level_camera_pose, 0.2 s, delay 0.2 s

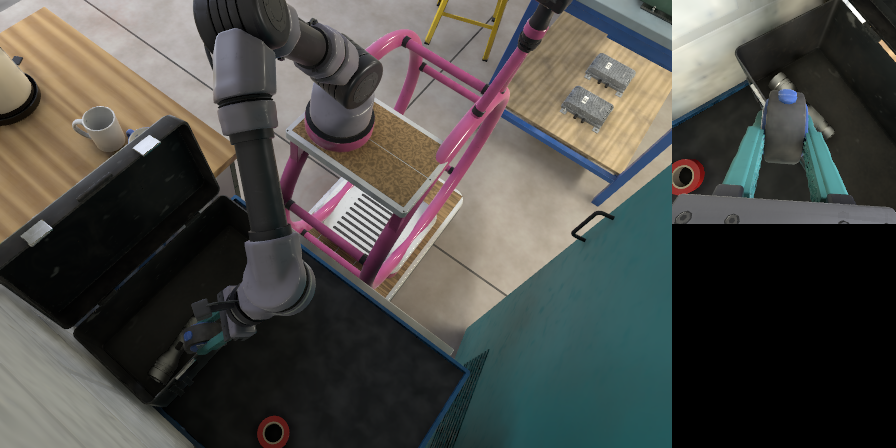R -166 876 208, -57 81 -15, -25 1 97, 32. Camera 2014, 7 89 45, 100 -8 0
R458719302443581485475501597032

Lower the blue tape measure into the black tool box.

R455723315443581483472500596000
